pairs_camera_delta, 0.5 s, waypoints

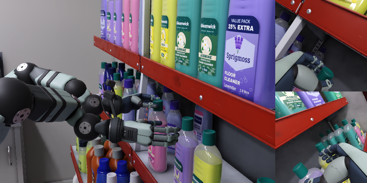R 75 92 875, 84 -3 54, 54 20 -82, 59, tips 13 4 104, 18 76 105, 3 75 105, -10 76 102. L 62 39 1083, 92 19 -34, -38 26 -89, 25, tips 13 -20 104, 18 -57 105, 3 -58 105, -10 -58 102. Camera 513, 1 -97 -24

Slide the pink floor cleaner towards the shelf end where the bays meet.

R: position x=+49 y=-6 z=+28 grip=-11 thumb thumb_x=+0 thumb_y=+6 thumb_z=+0 index index_x=+0 index_y=-5 index_z=+0 middle middle_x=+0 middle_y=-5 middle_z=+0 ring ring_x=+0 ring_y=-6 ring_z=+0 | L: position x=+0 y=+1 z=+0 rotation rx=+0.0 ry=+0.0 rz=+0.1 grip=+2 thumb thumb_x=+0 thumb_y=+1 thumb_z=+0 index index_x=+0 index_y=-1 index_z=+0 middle middle_x=+0 middle_y=-1 middle_z=+0 ring ring_x=+0 ring_y=-1 ring_z=+0
